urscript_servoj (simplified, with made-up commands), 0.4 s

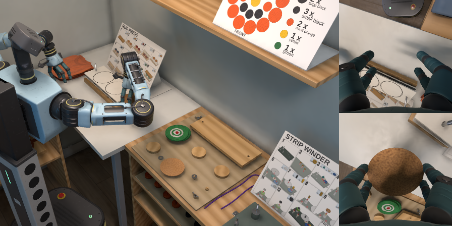R joints 81 54 -67 111 91 -107 42, 436 -217 140, -1 0 -100, 97 26 -2, 97, tips 19 -57 132, 19 57 132, -19 57 132, -19 -57 132. L joints 100 74 -84 137 -70 82 154, 337 168 159, 3 -31 -95, 1 95 -31, 77, tips 19 47 131, 19 -47 131, -19 -47 131, -19 47 131. Torso joints 607. Base. Camera -672 -1244 1257, 63 46 -63, 59 -81 1
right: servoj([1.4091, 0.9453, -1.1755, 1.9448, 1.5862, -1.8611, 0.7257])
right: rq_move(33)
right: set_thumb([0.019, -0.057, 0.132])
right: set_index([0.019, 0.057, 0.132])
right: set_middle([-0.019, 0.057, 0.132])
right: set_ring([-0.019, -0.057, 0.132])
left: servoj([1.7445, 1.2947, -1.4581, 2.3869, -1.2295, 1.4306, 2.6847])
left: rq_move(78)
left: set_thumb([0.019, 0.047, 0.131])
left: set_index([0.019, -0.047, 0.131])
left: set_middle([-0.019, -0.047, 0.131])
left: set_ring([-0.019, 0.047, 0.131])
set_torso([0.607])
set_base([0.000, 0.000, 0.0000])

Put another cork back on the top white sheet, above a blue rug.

right: servoj([1.5055, 0.5562, -1.2946, 1.6215, 1.5251, -1.8139, 1.0537])
right: rq_move(67)
right: set_thumb([0.019, -0.053, 0.133])
right: set_index([0.019, 0.050, 0.133])
right: set_middle([-0.019, 0.049, 0.133])
right: set_ring([-0.019, -0.050, 0.133])
left: servoj([1.7395, 1.2983, -1.4624, 2.3901, -1.2352, 1.4240, 2.6821])
left: rq_move(79)
left: set_thumb([0.019, 0.047, 0.132])
left: set_ring([-0.019, 0.048, 0.131])
set_torso([0.610])
